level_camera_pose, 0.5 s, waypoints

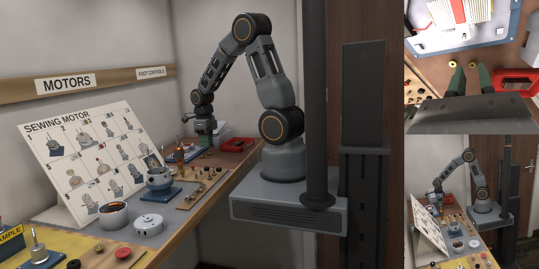R -14 317 1210, -1 100 1, 42 0 91, 28. Base. Camera 1230, -2 23 97, 99 10 0
R497579552499600501542500591028 B500500500

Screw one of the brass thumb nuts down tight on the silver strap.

R498589552499600500542500591028
